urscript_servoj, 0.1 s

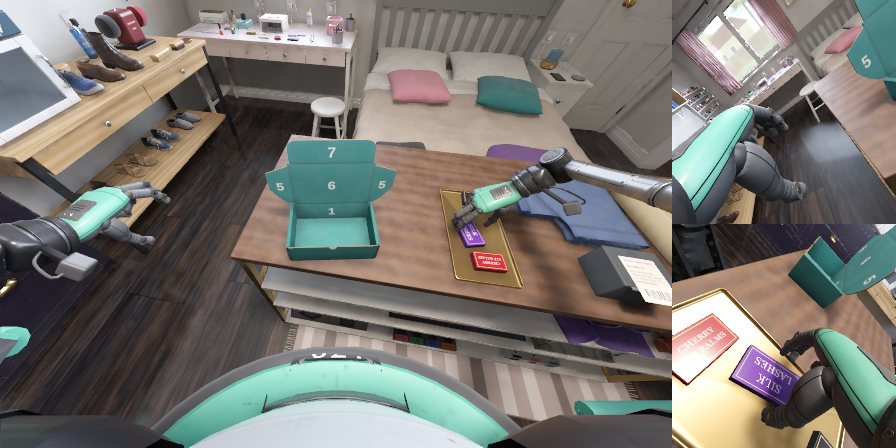R joints 77 55 -105 51 140 -74 -116, 462 -381 859, 1 0 -100, -9 100 0, 73, tips 15 3 124, 24 91 126, 6 91 125, -10 40 66, -22 39 60. L joints 55 117 -86 135 -34 -11 119, 367 394 999, 42 -8 -90, -89 16 -43, 72, tips 15 -3 125, 24 -90 125, 6 -90 125, -10 -40 66, -21 -39 60. Torso joints 326. Base. Head 0 52. Camera 84 22 1375, 59 -1 -81, 0 -100 2
servoj([1.3368, 0.9605, -1.8318, 0.8881, 2.4477, -1.3001, -2.0180]) # right
rq_move(60) # right
set_thumb([0.015, 0.003, 0.124]) # right
set_index([0.024, 0.091, 0.126]) # right
set_middle([0.006, 0.091, 0.125]) # right
set_ring([-0.010, 0.040, 0.066]) # right
set_little([-0.022, 0.039, 0.060]) # right
servoj([0.9553, 2.0485, -1.4951, 2.3551, -0.5993, -0.1882, 2.0830]) # left
rq_move(65) # left
set_thumb([0.015, -0.003, 0.125]) # left
set_index([0.024, -0.090, 0.125]) # left
set_middle([0.006, -0.090, 0.125]) # left
set_ring([-0.010, -0.040, 0.066]) # left
set_little([-0.021, -0.039, 0.060]) # left
set_torso([0.326])
set_base([0.000, 0.000, 0.0000])
set_head([-0.0012, 0.8998])

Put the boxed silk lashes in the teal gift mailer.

servoj([1.2944, 0.9306, -1.8183, 0.8414, 2.4566, -1.2902, -2.0476]) # right
rq_move(61) # right
set_thumb([0.015, 0.002, 0.124]) # right
set_ring([-0.009, 0.040, 0.066]) # right
set_little([-0.021, 0.039, 0.060]) # right
servoj([0.9536, 2.0497, -1.4937, 2.3547, -0.5986, -0.1874, 2.0823]) # left
set_base([0.000, 0.000, 0.0001])
